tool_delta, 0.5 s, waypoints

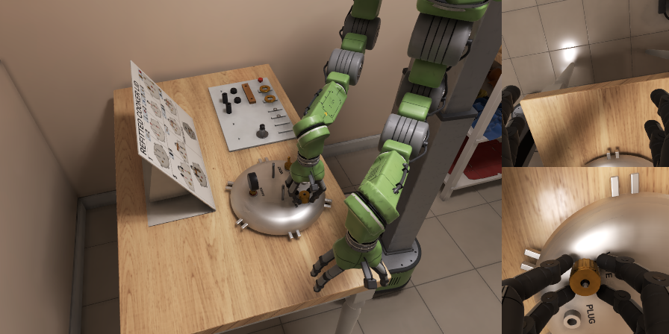R 133 886 738, 0 100 0, -99 0 -15, 23, tips 18 -19 147, 18 19 147, -18 19 147, -18 -19 147. L 195 792 419, 0 100 1, -100 0 -7, 126, tips 18 74 147, 18 -74 147, -18 -74 147, -18 74 147. Base. Camera 1730, -2 72 70, 100 3 0

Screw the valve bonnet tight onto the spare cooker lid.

R500500501500501488501i500500500m500500500r500500500 L500500500 B500500500
